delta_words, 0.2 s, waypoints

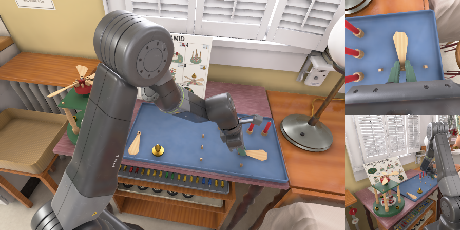R 262 615 442, 49 87 -8, -16 0 -99, 12. Base. Camera 643, 1 70 71, 100 -1 0

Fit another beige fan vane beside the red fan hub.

R up 4 close 3 B500500500
